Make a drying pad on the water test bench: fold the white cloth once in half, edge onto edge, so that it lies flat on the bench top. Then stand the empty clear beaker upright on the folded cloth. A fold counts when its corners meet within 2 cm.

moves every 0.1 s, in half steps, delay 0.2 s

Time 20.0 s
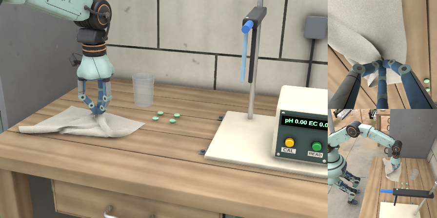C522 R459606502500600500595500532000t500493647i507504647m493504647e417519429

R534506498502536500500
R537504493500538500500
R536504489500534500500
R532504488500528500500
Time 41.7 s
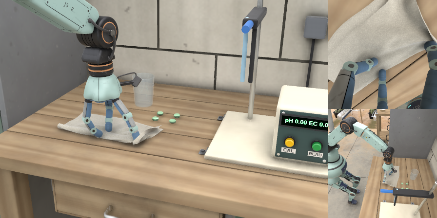C522 R465613482504600498492498400073t500480646i582547640m483510646e418510421

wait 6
R500502500
R500504500
R500506500
hold
hold
hold
hold
hold
Ri509505494
hold
hold
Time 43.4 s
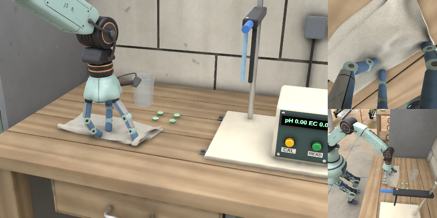C522 R465613482504600498492498400071t500481646i579546642m483510646e418510421

hold
hold
hold
hold
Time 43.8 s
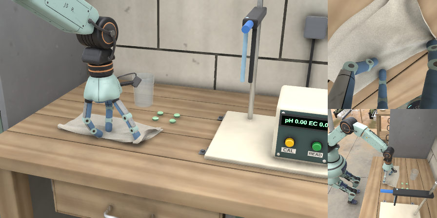C522 R465613482504600498492498400076t500481646i587550637m484510646e418510421

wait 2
R502506500503500503500
R502506500504500507500
R502506500504500509500
R502506500506500509500
R502506500506500509500
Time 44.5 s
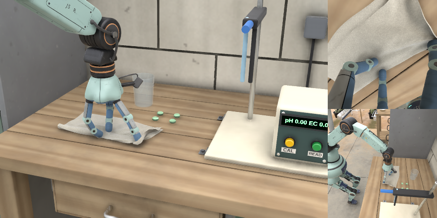C522 R466613482500600500492500400076t500481646i587550637m484510646e419510421

R502506500506500509500
hold
hold
hold
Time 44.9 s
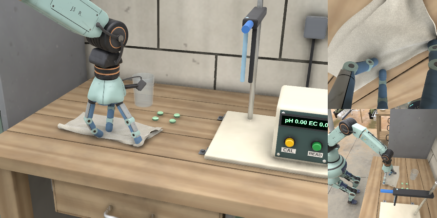C522 R466613482494600505492504400076t500481646i587550637m484510646e421510419

Ri510506490
hold
hold
hold
Ri503502497
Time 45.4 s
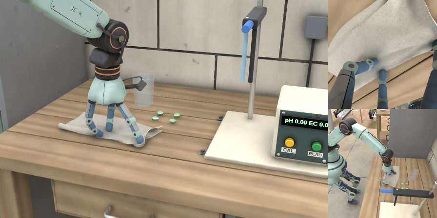C522 R466613482494600505492504400081t500481646i593554631m484510646e421510419

hold
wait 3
R500480500497492497500
R498456500494484493500
R498444500494482491500
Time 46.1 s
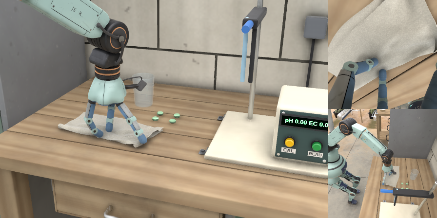C522 R466613482494600504493504400085t500481646i598557626m484510646e421510419

R498446500496484491500
R500468500497490495500
hold
R500500502
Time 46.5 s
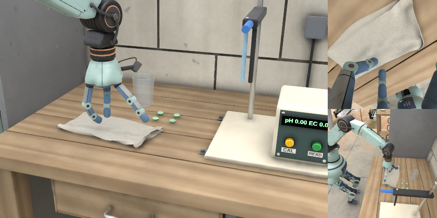C522 R466602482500600501505501400085t500481646i598557626m483510646e418506418

hold
R500500500
R500500500t500494501i490494509m494503501
R505482513505494495500t500471500i448470521m474515500
R510460531512488489500t500460500i459476519m465521500
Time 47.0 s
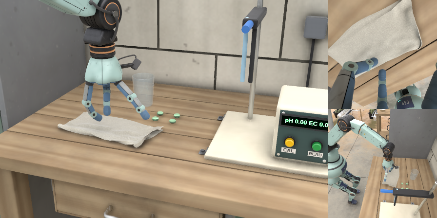C522 R466602482500600500506500400085t500481646i598557626m483510646e417506418

R513442542517484484500t500463500i472483510m466520499
R516434550520480481500t500477499
R517434553522478480500
R520438555522478480500
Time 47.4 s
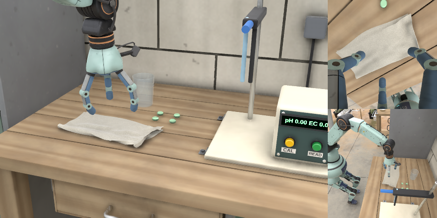C522 R468594488507599507513507401101t500445647i557533647m453527648e415503416

R521446561522480480500
R525456568522480480500
R528470582518482481500
R533484593517486484500
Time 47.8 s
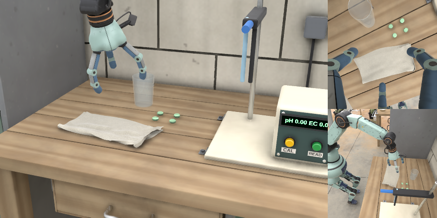C522 R473580500519595525531519407115t500434647i557533647m443533647e413501415

R535496599515486486500
R534504597516486488500
R531508585514488488500
R526508570512492491500
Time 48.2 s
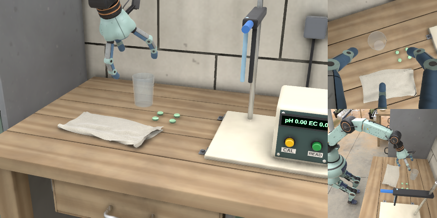C522 R480576520526588539545524414116t500434647i557533647m443533646e417511423

R514504542509494494500
R506502517
hold
R500500500
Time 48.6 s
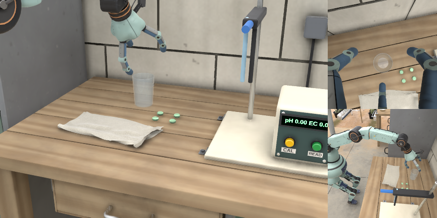C522 R485577535528583547553528420116t500434647i557533647m443533646e421527431

Rt500504500i498499500m502498500
R500512500t500507500i496498500m505497500
R500530498t500506500
R500550498t500503500i495498500m505497500
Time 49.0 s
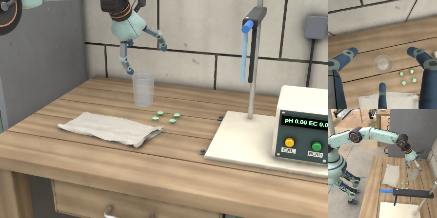C522 R485577536529583548553528420115t500435647i557533647m443533646e422527432

R500562498500502500500i495498500m505497500
R500570498i496498500m505497500
R500570500t500501500i496497500m505497500
R500560500t500503500i496497500m505497500
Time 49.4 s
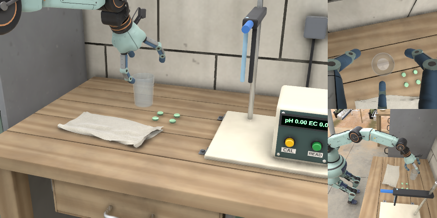C522 R485587535529583548552528420103t500440647i552530647m449529646e421527432

R500544500t500504500i496497500m505497500
R500526500t500504500i495498500m505497500
R500512500t500504500i495498500m505497500
Rt500503500i495498500m505498500
